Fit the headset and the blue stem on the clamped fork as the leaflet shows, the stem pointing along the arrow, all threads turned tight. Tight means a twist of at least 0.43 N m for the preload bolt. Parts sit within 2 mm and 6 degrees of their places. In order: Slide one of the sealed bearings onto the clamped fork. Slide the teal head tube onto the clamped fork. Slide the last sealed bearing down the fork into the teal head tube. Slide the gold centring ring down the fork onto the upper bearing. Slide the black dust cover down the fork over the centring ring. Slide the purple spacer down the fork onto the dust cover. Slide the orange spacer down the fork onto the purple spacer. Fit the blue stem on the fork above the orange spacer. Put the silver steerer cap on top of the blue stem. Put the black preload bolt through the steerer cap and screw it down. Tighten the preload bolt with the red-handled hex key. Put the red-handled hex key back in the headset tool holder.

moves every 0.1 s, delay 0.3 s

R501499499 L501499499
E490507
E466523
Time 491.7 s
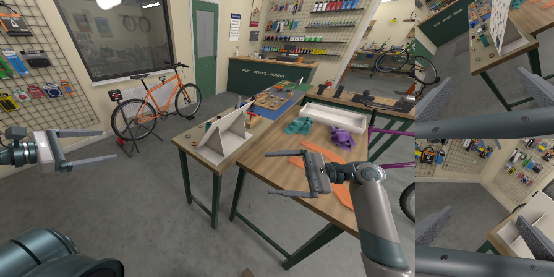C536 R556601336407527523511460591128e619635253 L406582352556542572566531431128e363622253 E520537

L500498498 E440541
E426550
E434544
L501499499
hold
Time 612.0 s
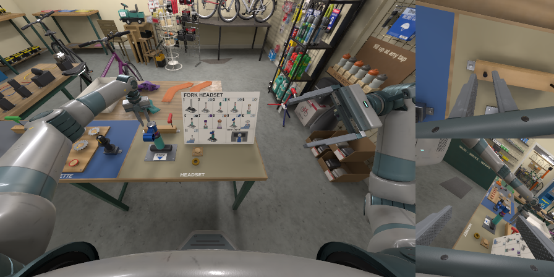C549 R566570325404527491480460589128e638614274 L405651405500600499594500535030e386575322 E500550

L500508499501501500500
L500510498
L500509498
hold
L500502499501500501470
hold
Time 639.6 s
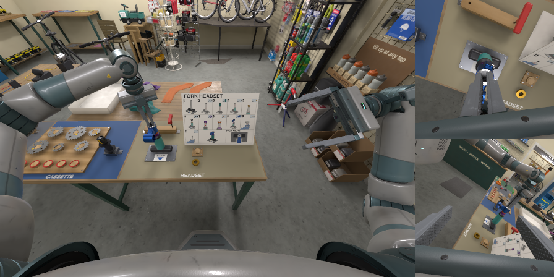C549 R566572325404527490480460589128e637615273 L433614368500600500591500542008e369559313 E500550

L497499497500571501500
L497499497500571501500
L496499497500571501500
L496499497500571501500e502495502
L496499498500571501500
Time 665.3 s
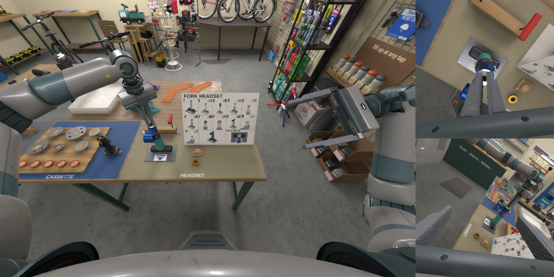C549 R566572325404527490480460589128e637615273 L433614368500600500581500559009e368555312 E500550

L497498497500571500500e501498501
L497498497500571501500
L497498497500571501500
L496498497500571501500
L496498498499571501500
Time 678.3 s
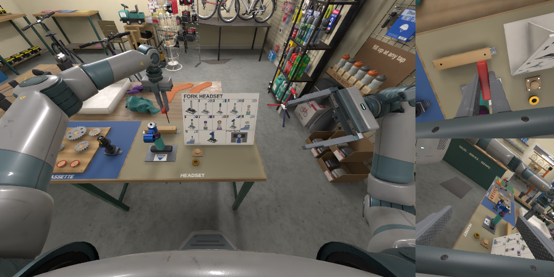C549 R566572325404527491480460589128e637615273 L443622402500600499600499496017e394553330 E500550

L500508500501499500500
hold
hold
hold
L499500499
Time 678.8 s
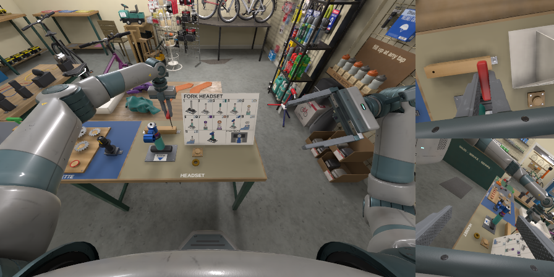C549 R566572325404527491480460589128e637615273 L444633406500600500600500502017e399560332 E500550

L499503499
L499505499
L499506499
L499505499
L499505498
L499506498
L499506498
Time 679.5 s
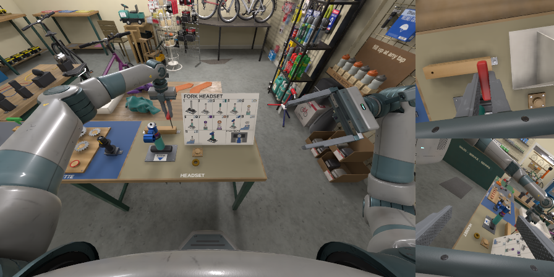C549 R566572325404527490480460589128e637615273 L444635406500600500600500502017e399561332 E500550

L499506499
L499505499
L500505499
L500505499
L499506499
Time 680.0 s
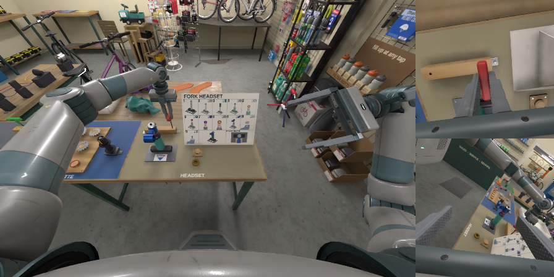C549 R566572325404527490480460589128e637615273 L444638406500600500600500502017e400563332 E500550

L499506499
L499506498
L499506498
L499506498
L499505499
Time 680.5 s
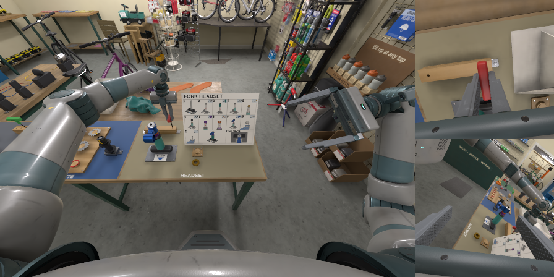C549 R566572325404527490480460589128e637615273 L444641406500600500600500502017e400565332 E500550

L500504499
hold
hold
L499500499500500500514
hold
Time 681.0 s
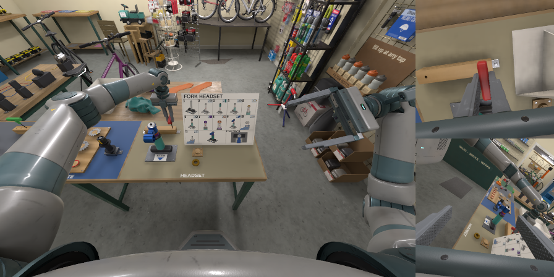C549 R566572325404527490480460589128e637615273 L444644406500600500600500502017e400566332 E500550

hold
hold
L499497498
L499488498
L498476497
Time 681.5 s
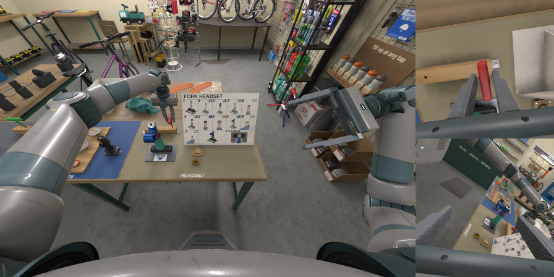C549 R566572325404527490480460589128e637616273 L444644406500600500600500502031e401566332 E500550

L492467492503501500500e481481493
L484463484506502500500
L475462475510502500500
L468462469511503499500
L465462465511503499500
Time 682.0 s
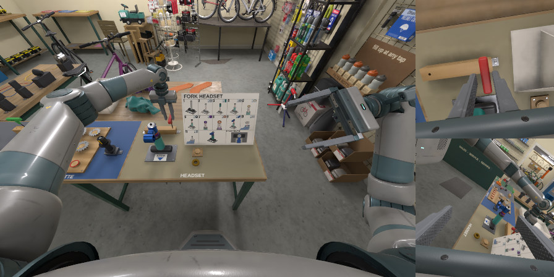C549 R566572325404527490480460589128e637615273 L443637405500600501600500502031e398563331 E500550

L464463464511503499500
L464464463511503499500
L464465463511503499500
L463466462511503499500
L463466462512503499500
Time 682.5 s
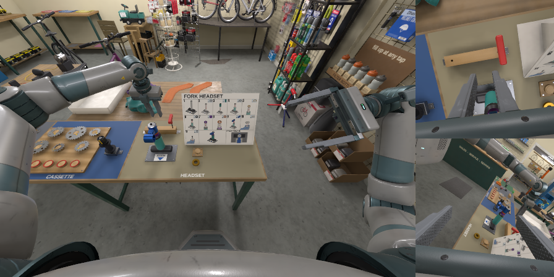C549 R566572325404527490480460589128e638616273 L430621393500598518600500498031e373554317 E500550

L464466461512503499500
L464467460511503499500
L465469459511503499500
L465471458511503499500
L467475457511503499500
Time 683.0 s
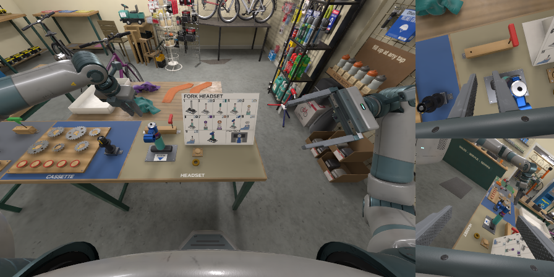C549 R566572325404527490480460589128e638616274 L415606376503593536600500493031e352550293 E500550

L471480457510502499500
L479489462507502499500
L487497469504501499500
L495501481
L499501492500500500500
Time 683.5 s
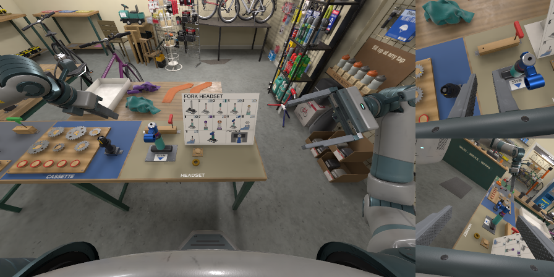C549 R566572326404527490480460589128e638616274 L400594358506585552599500489031e338549262 E500550

L500500498
hold
hold
hold
hold
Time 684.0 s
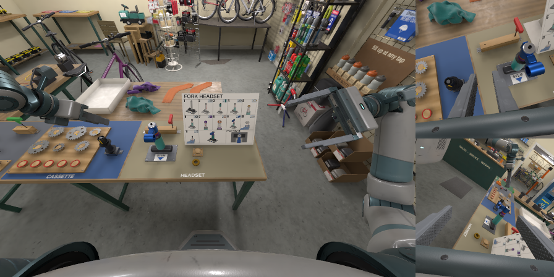C549 R566572326404527490480460589128e638616274 L397594351507584555599500488031e336549251 E500550

hold
L501499499
hold
hold
hold
hold
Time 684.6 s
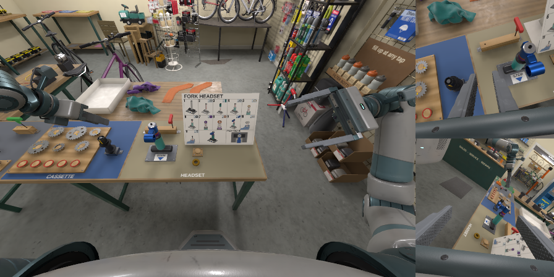C549 R566572326404527490480460589128e638616274 L396594351507584554599500488031e336549251 E500550

hold
hold
hold
hold
hold
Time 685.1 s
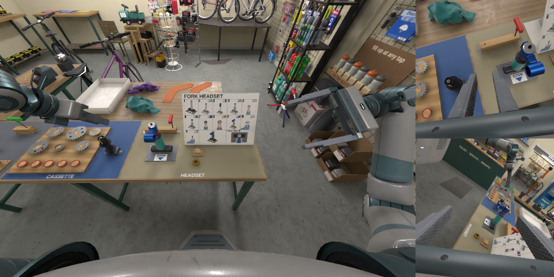C549 R566572326404527490480460589128e638616274 L397594350507584554599500488031e336549251 E500550

hold
hold
hold
hold
hold
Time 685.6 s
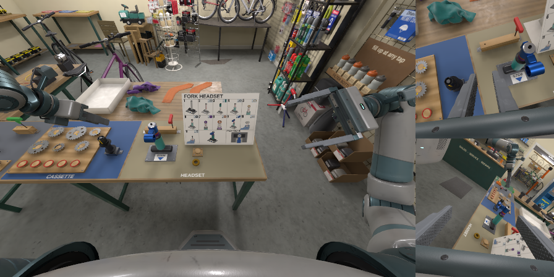C549 R566572326404527490480460589128e638616274 L397594350507584554599500488031e336549251 E500550

done
